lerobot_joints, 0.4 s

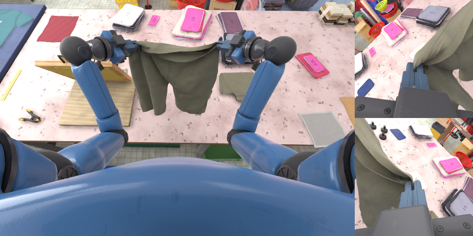R joints 11 22 130 40 -100 -55, 583 -173 576, 70 50 -50, 71 -50 50, 3. L joints 11 22 130 39 -99 -55, 583 170 577, 71 -50 -50, -71 -50 -50, 4. Torso joints 830. Base. Head 0 66. Camera 90 0 984, 41 0 -91, 0 -100 0
{"right_j1.pos": 11.3, "right_j2.pos": 22.4, "right_j3.pos": 129.8, "right_j4.pos": 39.9, "right_j5.pos": -99.6, "right_j6.pos": -55.2, "right_grip.pos": 4, "left_j1.pos": 10.9, "left_j2.pos": 22.3, "left_j3.pos": 130.1, "left_j4.pos": 39.3, "left_j5.pos": -99.4, "left_j6.pos": -54.9, "left_grip.pos": 5, "t1.pos": 830.3, "forward.pos": 0.0, "left.pos": 0.0, "turn_left.pos": 0.0, "pan.pos": 0.1, "tilt.pos": 66.0}

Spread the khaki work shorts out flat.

{"right_j1.pos": 11.5, "right_j2.pos": 22.4, "right_j3.pos": 129.8, "right_j4.pos": 40.0, "right_j5.pos": -99.4, "right_j6.pos": -55.3, "right_grip.pos": 2, "left_j1.pos": 10.9, "left_j2.pos": 22.2, "left_j3.pos": 130.2, "left_j4.pos": 39.3, "left_j5.pos": -99.3, "left_j6.pos": -54.9, "left_grip.pos": 6, "t1.pos": 830.3, "forward.pos": 0.2, "left.pos": 0.0, "turn_left.pos": 0.0, "pan.pos": 0.1, "tilt.pos": 66.0}
